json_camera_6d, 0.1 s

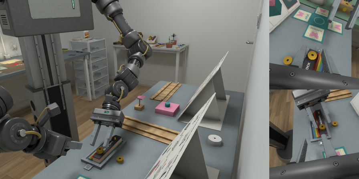R -189 164 609, 40 31 86, 87 16 -47, 37. L -120 182 679, -23 83 -51, -95 -8 29, 38. Base. Camera 487, -3 -93 -37
{"right": {"position": [-0.189, 0.164, 0.609], "rotation": [0.282, -0.937, 0.208, 0.871, 0.159, -0.466], "gripper": 0.037}, "left": {"position": [-0.120, 0.182, 0.679], "rotation": [-0.200, -0.556, -0.806, -0.952, -0.083, 0.294], "gripper": 0.038}, "base": [0.000, 0.000, 0.000]}

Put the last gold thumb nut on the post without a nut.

{"right": {"position": [-0.189, 0.164, 0.610], "rotation": [0.282, -0.936, 0.208, 0.871, 0.159, -0.466], "gripper": 0.037}, "left": {"position": [-0.122, 0.146, 0.671], "rotation": [-0.200, -0.557, -0.806, -0.953, -0.083, 0.293], "gripper": 0.038}, "base": [0.000, 0.000, 0.000]}
